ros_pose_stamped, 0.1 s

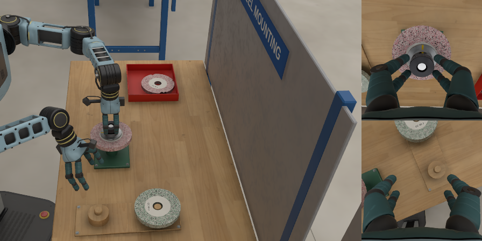R 531 -214 147, 43 -4 -90, -8 -100 0, 98, tips 19 -57 131, 19 57 131, -19 57 131, -19 -57 131. L 528 25 147, 0 0 -100, -33 94 0, 46, tips 18 31 131, 19 -31 131, -19 -31 131, -19 31 131. Base. Camera 917 -1114 1199, -9 76 -65, 98 19 8
right_pose: {position: {x: 0.5309, y: -0.2136, z: 0.1468}, orientation: {x: 0.974, y: -0.039, z: 0.221, w: 0.009}}
right_gripper: {position: 0.0983}
right_thumb: {thumb_x: 0.0186, thumb_y: -0.0570, thumb_z: 0.1310}
right_index: {index_x: 0.0186, index_y: 0.0575, index_z: 0.1308}
right_middle: {middle_x: -0.0186, middle_y: 0.0571, middle_z: 0.1306}
right_ring: {ring_x: -0.0186, ring_y: -0.0572, ring_z: 0.1308}
left_pose: {position: {x: 0.5279, y: 0.0250, z: 0.1467}, orientation: {x: 0.170, y: -0.985, z: -0.001, w: 0.001}}
left_gripper: {position: 0.0459}
left_thumb: {thumb_x: 0.0182, thumb_y: 0.0310, thumb_z: 0.1310}
left_index: {index_x: 0.0186, index_y: -0.0311, index_z: 0.1306}
left_middle: {middle_x: -0.0186, middle_y: -0.0306, middle_z: 0.1307}
left_ring: {ring_x: -0.0186, ring_y: 0.0311, ring_z: 0.1306}
base: {forward: 0.0000, left: 0.0000, turn_left: 0.000}

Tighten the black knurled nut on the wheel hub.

right_pose: {position: {x: 0.5308, y: -0.2135, z: 0.1469}, orientation: {x: 0.974, y: -0.039, z: 0.221, w: 0.010}}
right_gripper: {position: 0.0980}
right_ring: {ring_x: -0.0186, ring_y: -0.0575, ring_z: 0.1307}
left_pose: {position: {x: 0.5277, y: 0.0265, z: 0.1462}, orientation: {x: 0.169, y: -0.986, z: -0.001, w: 0.001}}
left_gripper: {position: 0.0458}
left_thumb: {thumb_x: 0.0186, thumb_y: 0.0314, thumb_z: 0.1311}
left_index: {index_x: 0.0186, index_y: -0.0309, index_z: 0.1307}
left_middle: {middle_x: -0.0186, middle_y: -0.0304, middle_z: 0.1307}
left_ring: {ring_x: -0.0186, ring_y: 0.0320, ring_z: 0.1306}
base: {forward: 0.0000, left: -0.0002, turn_left: 0.000}
